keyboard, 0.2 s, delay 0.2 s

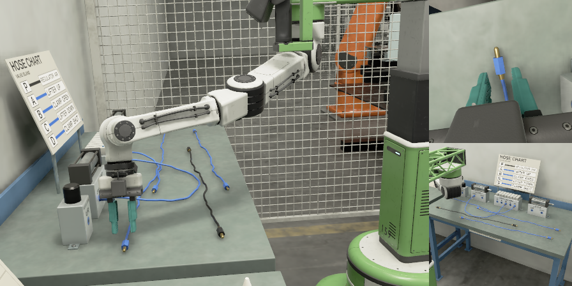R -233 457 938, 3 97 -25, -100 1 -8, 32. Base. Camera 503, -1 27 96, 100 4 0

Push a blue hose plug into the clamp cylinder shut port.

> f8 s2
